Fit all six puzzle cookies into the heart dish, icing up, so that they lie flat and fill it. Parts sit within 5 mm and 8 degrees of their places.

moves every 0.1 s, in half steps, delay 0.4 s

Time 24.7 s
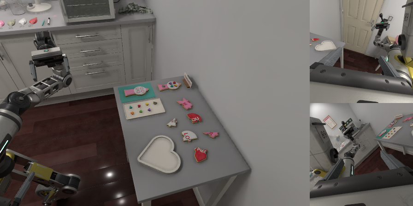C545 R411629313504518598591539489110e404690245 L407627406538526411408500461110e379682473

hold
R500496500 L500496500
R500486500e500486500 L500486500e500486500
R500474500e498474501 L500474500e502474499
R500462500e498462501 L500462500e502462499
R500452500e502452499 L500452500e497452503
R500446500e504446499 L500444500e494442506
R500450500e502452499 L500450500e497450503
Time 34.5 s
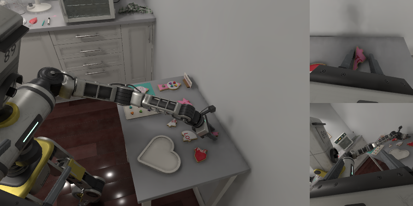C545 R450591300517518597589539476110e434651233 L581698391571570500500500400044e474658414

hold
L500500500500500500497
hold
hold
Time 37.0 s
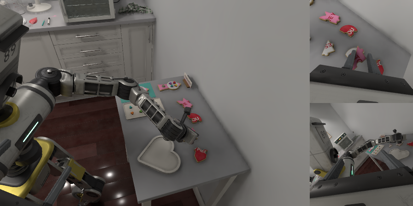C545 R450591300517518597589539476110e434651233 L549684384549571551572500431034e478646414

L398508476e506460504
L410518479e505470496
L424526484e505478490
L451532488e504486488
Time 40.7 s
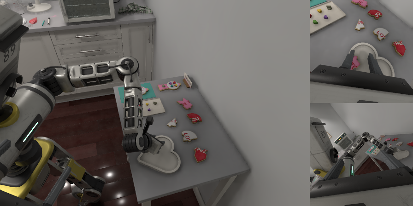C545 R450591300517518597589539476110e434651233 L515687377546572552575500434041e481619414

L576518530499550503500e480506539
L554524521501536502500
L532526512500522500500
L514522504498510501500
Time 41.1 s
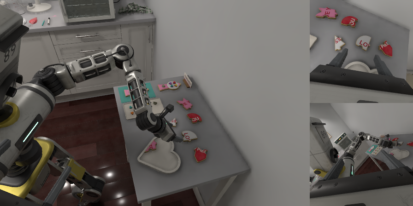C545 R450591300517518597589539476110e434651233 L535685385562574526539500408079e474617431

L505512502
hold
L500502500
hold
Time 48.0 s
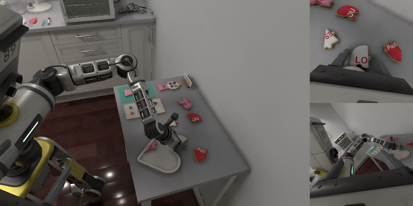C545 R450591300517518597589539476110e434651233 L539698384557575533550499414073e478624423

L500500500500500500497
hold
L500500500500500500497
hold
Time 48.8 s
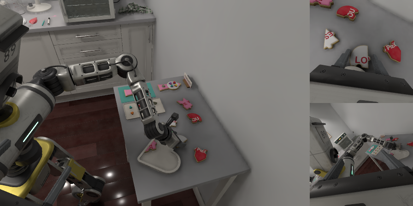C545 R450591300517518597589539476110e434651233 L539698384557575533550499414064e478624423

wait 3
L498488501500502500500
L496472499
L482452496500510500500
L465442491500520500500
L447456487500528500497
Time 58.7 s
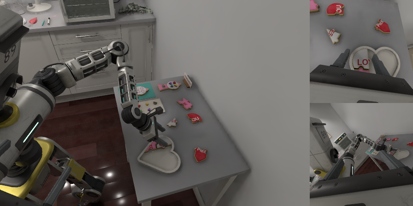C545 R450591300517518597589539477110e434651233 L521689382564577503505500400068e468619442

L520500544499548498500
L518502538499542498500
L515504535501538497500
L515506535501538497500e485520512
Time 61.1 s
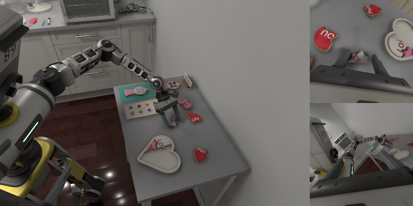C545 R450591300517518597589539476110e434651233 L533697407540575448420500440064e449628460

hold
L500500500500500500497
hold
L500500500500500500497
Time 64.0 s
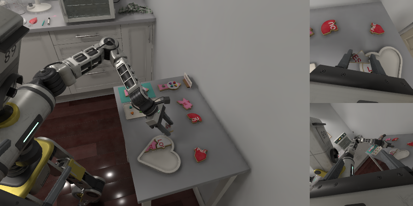C545 R450591300517518597589539476110e434651233 L526685387564576488481501402053e455623455

L479504446500440500500e556510383
L479504446500438500500e544516383
L478510444500440500500e532522385
L481512445500442500500e522504386
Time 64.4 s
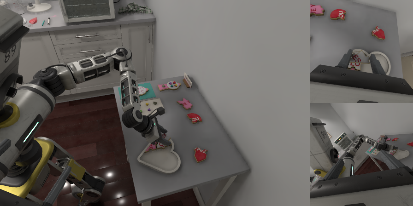C545 R450591300517518597589539476110e434651233 L522684375564575517525500403053e472624437

L483516451500448500500e513490394
L485518458500456500500e505488407
L489524470500468500500e500492432
Re500500500 L493522481500480500500e497492455
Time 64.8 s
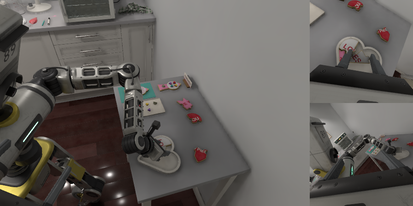C545 R450591300517518597589539476110e434651233 L518686363550576542565500424053e481627412

L497516492500490500500e498496475
L501510497
hold
L500502500
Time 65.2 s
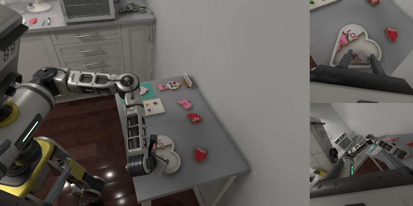C545 R450591300518518597589539476110e434651233 L515690355535575556584501446053e483626392

hold
hold
L500502500498500501500
L498506501
L498510501
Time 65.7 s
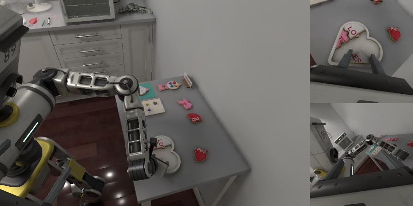C545 R450591300517518597589539476110e434651233 L515692354534575557586500448053e482626389

L500512500
L502512499
L500512500
L500510500
L500506500
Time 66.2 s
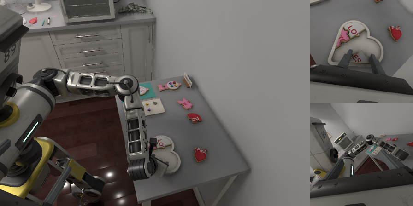C545 R450591300517518597589539476110e434651233 L515693354534576556586500448053e482626389

hold
L500502500500500500507
hold
hold
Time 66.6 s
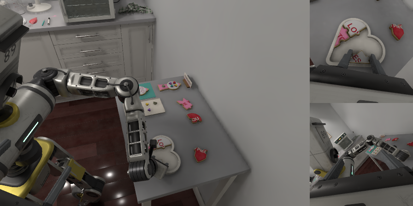C545 R450591300517518597589539476110e434651233 L515696354534576556586500448053e482628389

hold
hold
hold
hold
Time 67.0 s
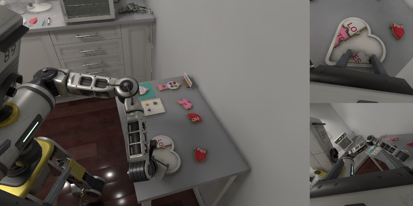C545 R450591300517518597589539476110e434651233 L515696354534576556586500448060e482628389

hold
L501486504
L504472511499502498500
L513460531499508498500
L523454553502512499540
L534460577502516499540
L538470590502518499540
L540480596502520499511
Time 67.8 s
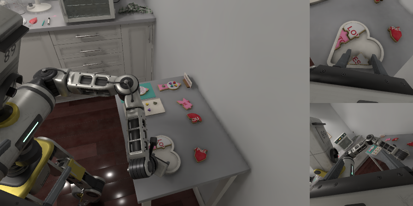C545 R450591300517518597589539476110e434651233 L515693356535576555585500447060e482626390

L540486596502520499500
L541492598501520497500
L541494598501520497500e467484586
L543496597501520497500
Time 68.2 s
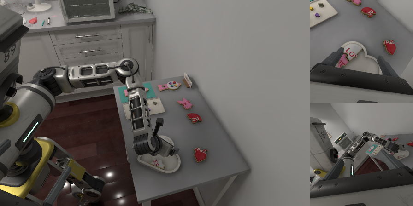C545 R450591300517518597589539476110e434651233 L523685373542575551578500437104e482619407

L543498597501520497500
L542502600504522499500
L541502598504522499500
L543504597501520497500e454508561
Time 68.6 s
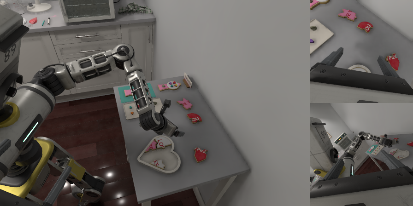C545 R450591300517518597589539476110e434651233 L531683394550574545567499426104e476615427

L543506597501520497500e453510555
L540510596501520497500e454520550
L540514594501520497500e460528542
L536518585499518498500e473520526
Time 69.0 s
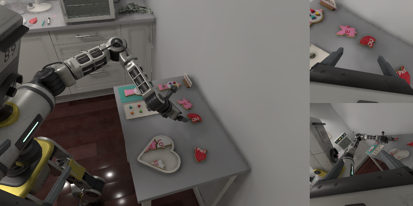C545 R450591300517518597589539476110e434651233 L540683415558572538555500416104e466616443

L529522570499514498500
L521522548501510497500
L512524528501506497500
L505518513
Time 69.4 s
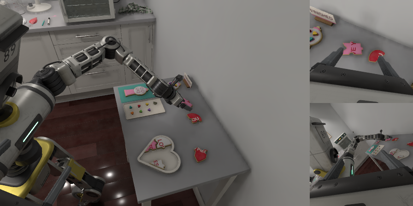C545 R450591300517518597589539476110e434651233 L549686435564571529542500409104e457620453

L501510504
hold
hold
hold
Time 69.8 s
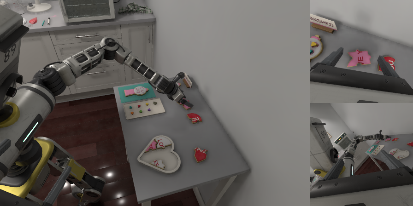C545 R450591300517518597589539476110e434651233 L553691444567570525535499406104e455623455

hold
L509502501501500502497
L517508505
L515520505498502501497
L510528505498502501496
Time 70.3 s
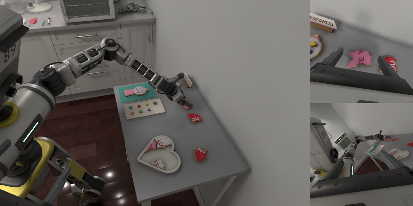C545 R450591300517518597589539476110e434651233 L553692445567570525536499407104e455623455

L505526502
L502518499
L500510500
hold
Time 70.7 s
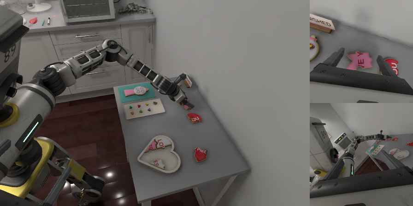C545 R450591300517518597589539476110e434651233 L555694445566571524535499406097e457624454

hold
L498500501500500500497
hold
L500500500500500500497
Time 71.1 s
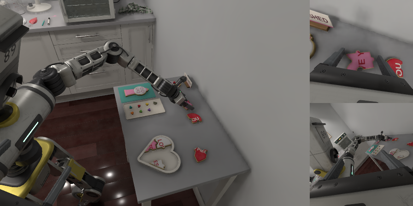C545 R450591300517518597589539476110e434651233 L556698446566571524535499406097e459626452

hold
L500500500500500500497
hold
L500500500500498500497
hold
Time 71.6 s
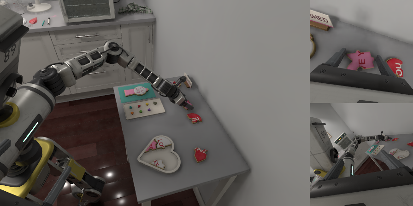C545 R450591300517518597589539476110e434651233 L556698446566571524535499406091e459626452

L500500500500500500497
hold
L500500500500500500497
hold
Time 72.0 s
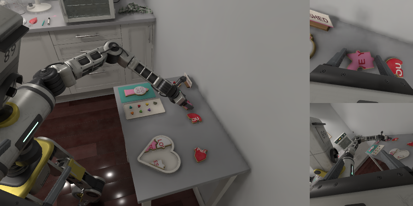C545 R450591300517518597589539476110e434651233 L556698446566571524535499406087e459626452

L500500500500500500497
L500498500
L499488498500502500500
L497474492500506500497
L489458474500518500500
L479450452500530500500
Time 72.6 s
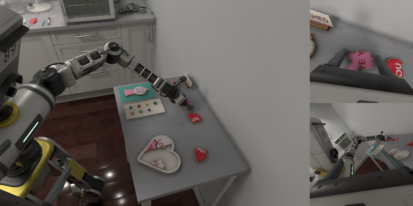C545 R450591300517518597589539476110e434651233 L556698446566571524535499406086e459626452

L470452432500544500500
L464464417500554500500
L462476411500560500500
L462484410500560500500
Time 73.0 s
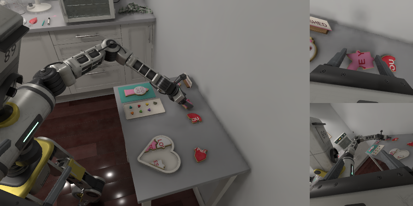C545 R450591300517518597589539476110e434651233 L554691442568571518526499404086e456624454

L461490408500560500500
L461494408500562500500
L461496408500562500500
L461498408500562500500
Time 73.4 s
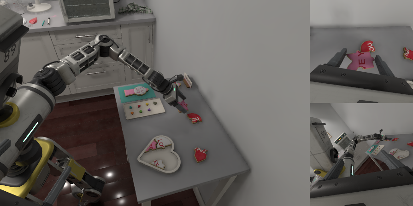C545 R450591300517518597589539477110e434651233 L547684424570571491487500401085e448622460

L459502406501562502500
L459504408501562502500
L459504408498562501500
L459506408498562501500
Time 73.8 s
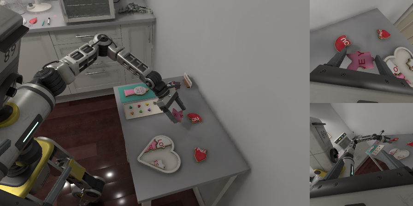C545 R450591300517518597589539476110e434651233 L539683405559571462446500416085e447622461

L459510408500560500500e546512463
L462512411500560500500e550510455
L466518421500554500500
L470524432500546500500
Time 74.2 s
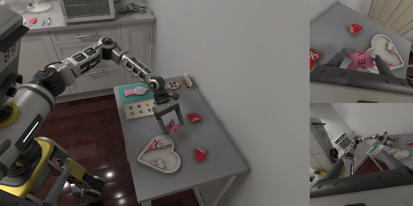C545 R450591300517518597589539476110e434651233 L530684385536571440414499448085e452624458

L480524454499530498500
L489524474499518498500
L494518489500508500500
L499510496
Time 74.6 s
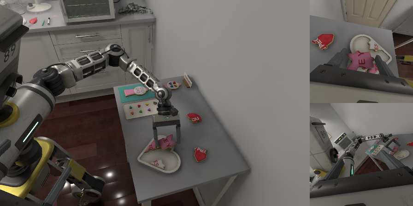C545 R450591300518518597589539476110e434651233 L522687367508572431401499487085e462627449

hold
hold
hold
L502502499
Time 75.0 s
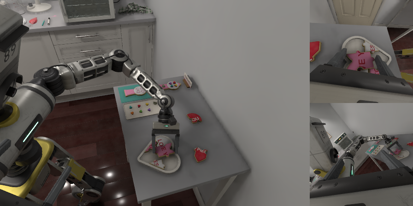C545 R450591300517518597589539476110e434651233 L520691362500571430400499500085e467631444

L502506499
L502512499
L502514499
L499512498
L499508498
L500504500
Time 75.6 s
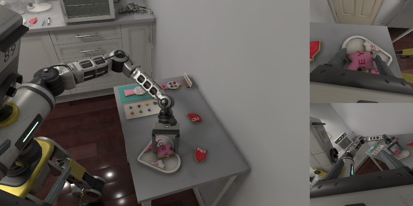C545 R450591300517518597589539476110e434651233 L520692362500572430400499499085e467631443

L500502500500500500507
L500500500
hold
hold
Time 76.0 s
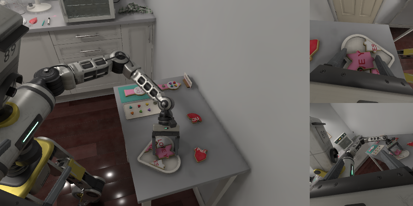C545 R450591300517518597589539476110e434651233 L520695361500571430400499499085e467633443

hold
hold
hold
hold
hold
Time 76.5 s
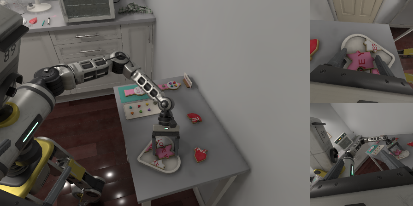C545 R450591300517518597589539476110e434651233 L520695361500571430400499499090e467633443

hold
L501488504500496500500
L505474509500492500500
L518462526500476500500
L530460544500458500497
L538468559500446500500
L542478564500442500497
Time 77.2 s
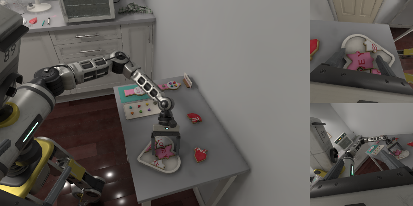C545 R450591300517518597589539476110e434651233 L520694362500571430400499498092e467632443

L544486565500438500500e473464524
L544490565500438500497
L541494562500440500500
L538498559500444500500
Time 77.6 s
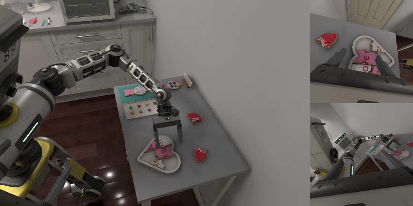C545 R450591300517518597589539476110e434651233 L526686370519572433404499472089e461627450

L540498558500444500500e493490505
L540500560500444500500e496514506
L542504566500440500500e501520502
L545504567500438500500
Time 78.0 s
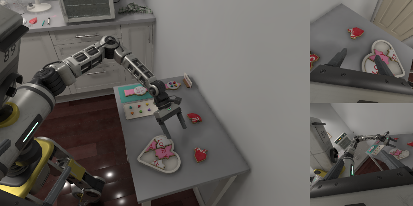C545 R450591300517518597589539477110e434651233 L535684384547571448426499433083e456619454

L547504566501436497500
L545506567501436497500
L541512562499440498500
L536516555500446500500
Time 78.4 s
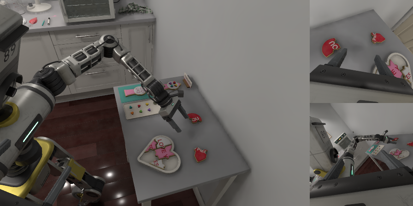C545 R450591300517518597589539476110e434651233 L543684397564571471459499409083e455620455

L529520545500458500500e528506471
L521522531500472500500e523502475
L510520518500484500500e514506485
L505516507
